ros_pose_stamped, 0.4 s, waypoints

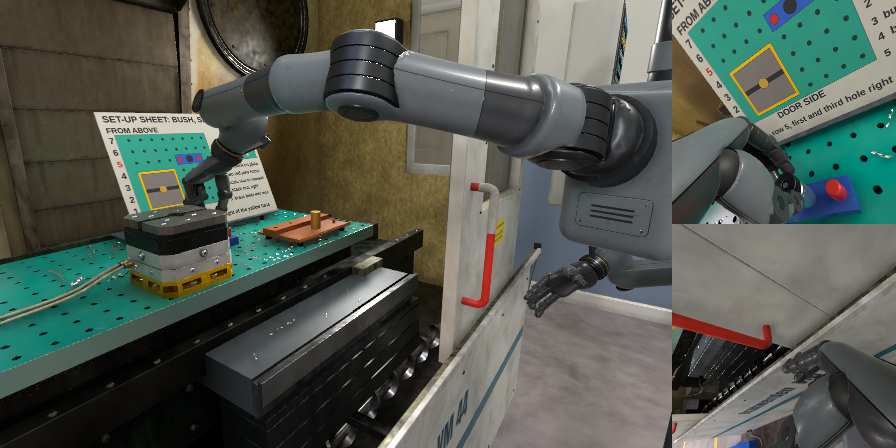R 214 -80 840, -37 92 -8, 78 27 -56, 96, tips 17 -13 122, 29 106 123, 6 107 125, -18 107 121. L 638 561 1027, 0 1 -100, -76 -65 0, 18, tips 20 -30 123, 25 -65 125, 6 -63 124, -14 -43 57. Base. Camera -202 789 1216, 81 -53 -25, -55 -83 -1
right_pose: {position: {x: 0.2138, y: -0.0804, z: 0.8398}, orientation: {x: -0.572, y: -0.460, z: -0.196, w: 0.650}}
right_gripper: {position: 0.0960}
right_thumb: {thumb_x: 0.0169, thumb_y: -0.0127, thumb_z: 0.1219}
right_index: {index_x: 0.0291, index_y: 0.1061, index_z: 0.1235}
right_middle: {middle_x: 0.0056, middle_y: 0.1071, middle_z: 0.1246}
right_ring: {ring_x: -0.0180, ring_y: 0.1069, ring_z: 0.1210}
left_pose: {position: {x: 0.6382, y: 0.5608, z: 1.0265}, orientation: {x: -0.907, y: 0.421, z: 0.002, w: 0.004}}
left_gripper: {position: 0.0177}
left_thumb: {thumb_x: 0.0205, thumb_y: -0.0297, thumb_z: 0.1232}
left_index: {index_x: 0.0251, index_y: -0.0650, index_z: 0.1247}
left_middle: {middle_x: 0.0056, middle_y: -0.0629, middle_z: 0.1242}
left_ring: {ring_x: -0.0136, ring_y: -0.0431, ring_z: 0.0565}
base: {forward: 0.0000, left: 0.0000, turn_left: 0.000}

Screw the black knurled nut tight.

right_pose: {position: {x: 0.2140, y: -0.0804, z: 0.8398}, orientation: {x: -0.572, y: -0.461, z: -0.197, w: 0.650}}
right_thumb: {thumb_x: 0.0168, thumb_y: -0.0127, thumb_z: 0.1219}
right_index: {index_x: 0.0291, index_y: 0.1059, index_z: 0.1235}
right_middle: {middle_x: 0.0056, middle_y: 0.1070, middle_z: 0.1246}
right_ring: {ring_x: -0.0180, ring_y: 0.1068, ring_z: 0.1211}
left_pose: {position: {x: 0.6389, y: 0.5616, z: 1.0254}, orientation: {x: -0.904, y: 0.428, z: 0.002, w: 0.003}}
left_gripper: {position: 0.0047}
left_thumb: {thumb_x: 0.0198, thumb_y: -0.0346, thumb_z: 0.1217}
left_index: {index_x: 0.0251, index_y: -0.0624, index_z: 0.1236}
left_middle: {middle_x: 0.0056, middle_y: -0.0610, middle_z: 0.1232}
left_ring: {ring_x: -0.0135, ring_y: -0.0427, ring_z: 0.0565}
